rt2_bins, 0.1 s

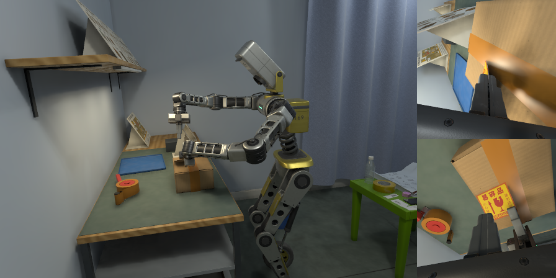R 556 55 235, 6 32 -95, -100 7 -4, 0. L 512 143 138, 15 -86 -49, -8 48 -87, 0. Base. Camera 380 1483 556, 2 -97 -23, -100 0 -6

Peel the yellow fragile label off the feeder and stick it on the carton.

0 129 136 114 132 129 127 255 128 128 126 136 130 128 255 128 128 128
